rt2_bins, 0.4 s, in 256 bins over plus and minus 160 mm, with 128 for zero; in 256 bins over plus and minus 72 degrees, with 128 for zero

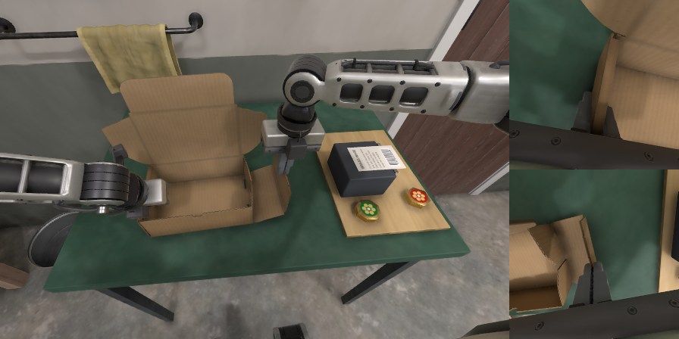R 434 -121 96, 1 7 -100, 1 -100 -7, 1. L 442 186 18, 44 0 -90, 1 -100 0, 9. Base. Head -8 50. Camera 115 -12 486, 64 -9 -76, -14 -99 0

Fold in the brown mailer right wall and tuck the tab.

0 128 158 151 109 128 128 254 128 128 128 128 128 128 241 128 128 128 128 128
